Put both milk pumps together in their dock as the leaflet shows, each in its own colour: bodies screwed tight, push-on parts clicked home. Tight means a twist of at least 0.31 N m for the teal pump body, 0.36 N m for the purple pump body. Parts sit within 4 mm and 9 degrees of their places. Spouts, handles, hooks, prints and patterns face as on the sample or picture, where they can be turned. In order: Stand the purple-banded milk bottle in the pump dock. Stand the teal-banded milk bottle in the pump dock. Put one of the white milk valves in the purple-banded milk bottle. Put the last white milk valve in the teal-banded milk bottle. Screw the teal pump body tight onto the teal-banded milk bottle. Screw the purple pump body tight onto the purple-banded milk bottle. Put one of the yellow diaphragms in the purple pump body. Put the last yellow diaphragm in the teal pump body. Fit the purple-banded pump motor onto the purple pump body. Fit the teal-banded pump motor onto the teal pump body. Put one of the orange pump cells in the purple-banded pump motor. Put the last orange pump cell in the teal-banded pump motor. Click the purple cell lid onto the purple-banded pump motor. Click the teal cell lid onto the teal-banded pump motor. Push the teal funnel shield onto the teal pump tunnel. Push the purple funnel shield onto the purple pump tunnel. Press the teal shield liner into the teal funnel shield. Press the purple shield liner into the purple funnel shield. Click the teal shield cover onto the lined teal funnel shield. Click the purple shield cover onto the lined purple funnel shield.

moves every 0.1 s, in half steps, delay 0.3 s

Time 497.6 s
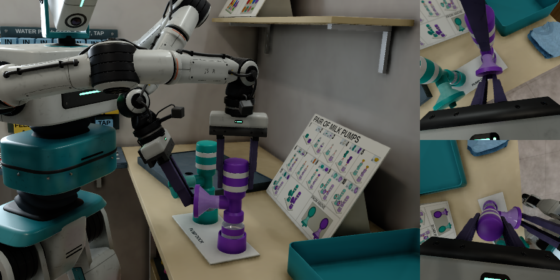C514 R517591500500600500400500504060e458519454 L491602501550587498497500400015e486489545

hold
hold
hold
hold
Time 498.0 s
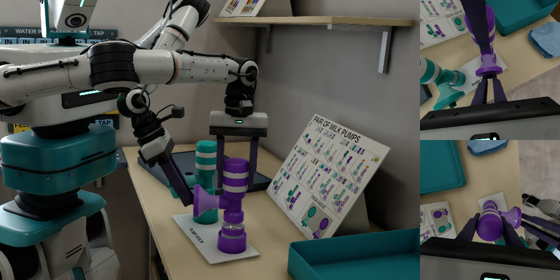C514 R517591500500600500400500504060e458519454 L491602501550587498497500400015e486489545

hold
hold
hold
hold
hold
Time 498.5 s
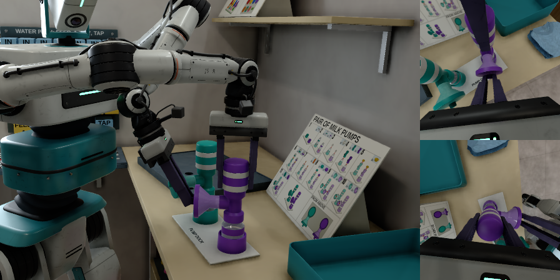C514 R517591500500600500400500504060e458519454 L491602501550587498497500400015e486489545

hold
hold
hold
hold
